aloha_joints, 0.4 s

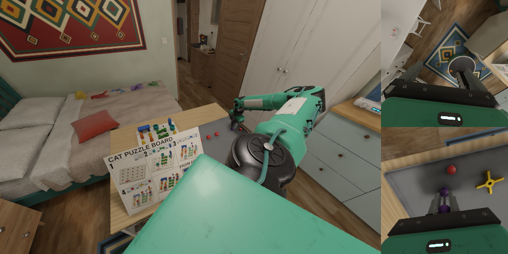R joints 92 105 -125 74 -80 58 -93, 239 -834 43, 1 0 -100, -86 52 -1, 21. L joints 140 67 -124 99 110 -101 28, 519 459 447, 0 0 -100, 0 -100 0, 110. Torso joints 735. Base. Head -55 43. Camera 100 -69 694, 42 -60 -68, -82 -57 0
[2.452, 1.174, -2.167, 1.725, 1.914, -1.755, 0.484, 1.00, 1.614, 1.834, -2.185, 1.287, -1.400, 1.011, -1.622, 0.19, 0.735, 0.000, 0.000, 0.000, -0.961, 0.751]

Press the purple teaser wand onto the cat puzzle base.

[2.451, 1.175, -2.167, 1.724, 1.914, -1.755, 0.483, 1.00, 1.570, 1.879, -2.055, 1.422, -1.490, 1.081, -1.511, 0.00, 0.735, 0.000, 0.000, 0.000, -0.961, 0.751]
